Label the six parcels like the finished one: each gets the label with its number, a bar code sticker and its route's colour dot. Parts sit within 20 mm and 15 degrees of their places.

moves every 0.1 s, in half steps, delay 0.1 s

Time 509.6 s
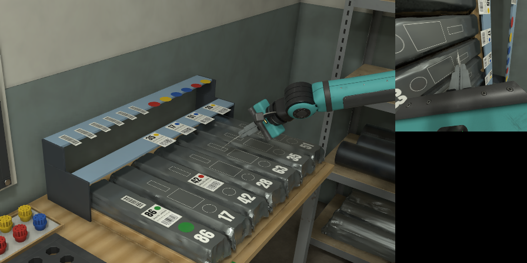C526 R546661579440569541444427540000

hold
R510508504498500499500
hold
hold
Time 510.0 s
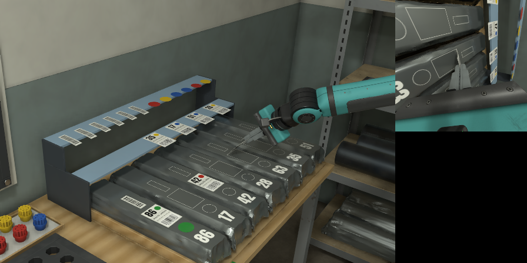C526 R548663580441569541443428540000

hold
R511514494494500489500
R518530489486500477500
R522550484479500469500
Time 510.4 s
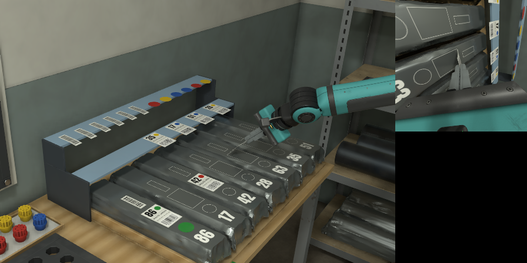C526 R549665580444573540441431542000

R520558486478500467500
R515554489478500470500
R510540495480500472500
R504522498480500472500
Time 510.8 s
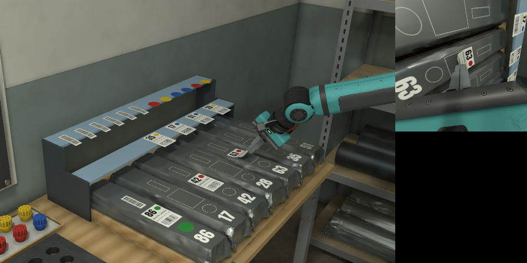C526 R551673578457585531431447549000

R500508500478500467514
R499506502473500464500
R500504500472500459521
R501508498469498457500
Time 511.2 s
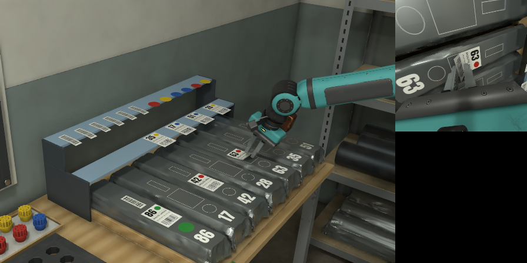C526 R551675578475595518422470555024

R503510497469498457508
R507514495469500457500
R508518494470500458500
R508516494477500469500
